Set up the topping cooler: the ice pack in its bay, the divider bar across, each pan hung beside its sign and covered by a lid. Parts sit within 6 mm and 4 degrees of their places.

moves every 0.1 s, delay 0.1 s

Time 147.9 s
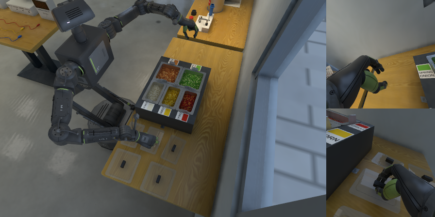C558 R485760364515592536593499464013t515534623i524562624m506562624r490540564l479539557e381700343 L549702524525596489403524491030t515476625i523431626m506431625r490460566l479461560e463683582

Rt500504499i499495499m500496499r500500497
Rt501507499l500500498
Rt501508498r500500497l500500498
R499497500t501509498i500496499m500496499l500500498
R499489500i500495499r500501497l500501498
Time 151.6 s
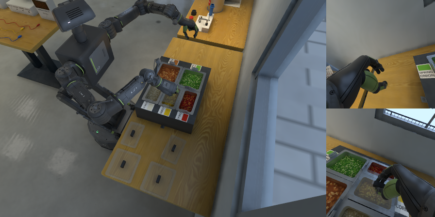C558 R514718423516592535593498464011t515534624i524560625m507560624r490543556l478542551e427686363 L549702524525596489403524491030t515476625i523431626m506431625r490460566l479461560e463683582

hold
hold
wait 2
Ri499494498m499491496
R498499498
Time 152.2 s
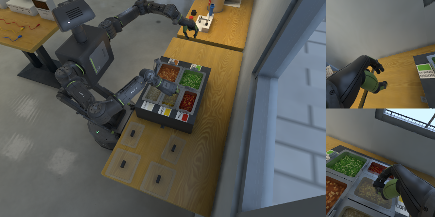C558 R514718423516592535593498464011t515534624i524560625m507560624r490543556l478542551e427686363 L549702524525596489403524491030t515476625i523431626m506431625r490460566l479461560e463683583

hold
R499499499
hold
hold
R498505502
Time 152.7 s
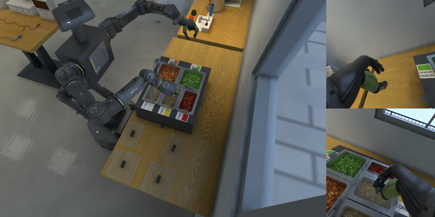C558 R514718423516592535593498464011t515534624i524560625m506560624r490543556l478542551e427686363 L549702524525596489403524491030t515476625i523431626m506431625r490460566l479461560e463683583

R497511503501499499500
R498514503
R499513500500499500500
R499508500
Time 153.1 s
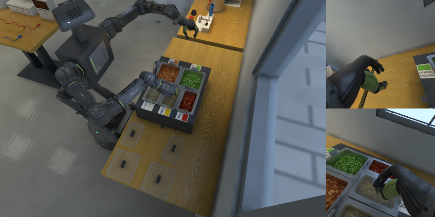C558 R514723424516592536594498465011t515534624i524560625m506560624r490543556l478542551e426689363 L549702524525596489403524491030t515476625i523431626m506431625r490460566l479461560e463683583

R498503500
R498500500
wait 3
R498500499
R498505499501499499500
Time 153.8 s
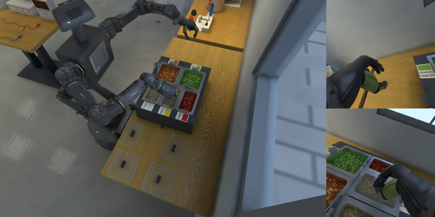C558 R513725424515592536594498465011t515534624i524560625m506560624r490543556l478542551e426690363 L549702524525596489403524491030t515476625i523431626m506431625r490460566l479461560e463683583

R498510500
R499508499500500500500
R499503499
hold
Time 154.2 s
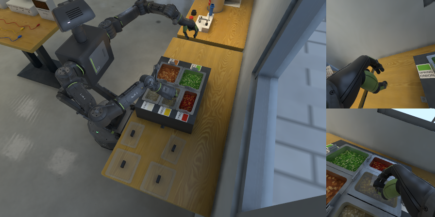C558 R513728424516592537594498466011t516534624i524560625m506560624r490543556l478542551e426692362 L549702524525596489403524491030t515476625i523431626m506431625r490460566l479461560e463683583

hold
Rt500507498i500497499m500495498
Rt500499500i500499500m500499500
Rt500498500i500502500m500502500
Rt500496500i500504500m500504500
Rt500496500i500504500m500504500
Rt500497500
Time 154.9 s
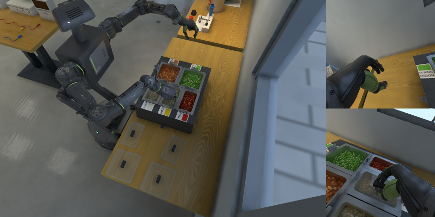C558 R513729424515592537594498466017t516531624i524563625m506562624r490543556l478542551e426692362 L549702524525596489403524491030t515476625i523431626m506431625r490460566l479461560e463683583

Rm500503500
hold
R499495500e499495499
R499488500e501490500
R499479500i500501500r500499502l500499502 Le500500500
